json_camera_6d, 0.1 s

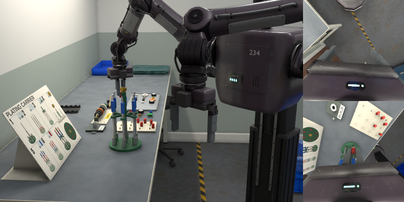R -144 -38 1698, 1 96 29, 89 -14 44, 13. L 107 80 949, 2 96 28, 70 19 -69, 110. Base. Camera 659, -1 -96 -28
{"right": {"position": [-0.144, -0.038, 1.698], "rotation": [-0.456, -0.250, 0.854, 0.890, -0.138, 0.435], "gripper": 0.013}, "left": {"position": [0.107, 0.080, 0.949], "rotation": [0.717, -0.208, 0.666, 0.697, 0.189, -0.691], "gripper": 0.110}, "base": [0.000, 0.000, 0.000]}

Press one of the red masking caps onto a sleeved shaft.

{"right": {"position": [-0.154, -0.064, 1.652], "rotation": [-0.532, -0.231, 0.814, 0.846, -0.160, 0.508], "gripper": 0.000}, "left": {"position": [0.107, 0.080, 0.948], "rotation": [0.717, -0.207, 0.666, 0.697, 0.191, -0.691], "gripper": 0.110}, "base": [0.000, 0.000, 0.000]}
